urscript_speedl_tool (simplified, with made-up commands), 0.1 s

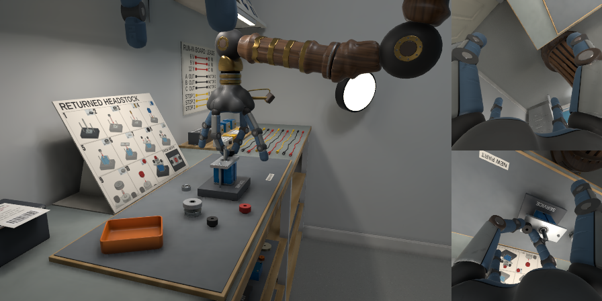R 13 200 872, 0 100 0, -67 0 -74, 18, tips 0 -18 178, 117 0 177, 1 19 179, -116 0 177. L -112 -47 249, 0 100 0, 15 0 99, 195, tips 0 110 179, 110 0 179, 0 -110 179, -110 0 179. Base. Camera 322, 0 23 97, 100 0 0

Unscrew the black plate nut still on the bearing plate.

right: speedl(in_tool([0.000, 0.000, 0.000, 0.00, 0.01, 0.13]), a=5)
right: rq_move(232)
right: set_thumb([0.000, -0.031, 0.011])
right: set_index([0.000, 0.000, 0.000])
right: set_middle([0.000, 0.046, 0.021])
right: set_ring([0.000, 0.000, 0.000])
left: speedl(in_tool([0.000, 0.000, 0.000, 0.00, 0.00, 0.00]), a=5)
left: rq_move(0)
left: set_thumb([0.000, 0.000, 0.000])
left: set_index([0.000, 0.000, 0.000])
left: set_middle([0.000, 0.000, 0.000])
left: set_ring([0.000, 0.000, 0.000])
set_base([0.000, 0.000, 0.00])
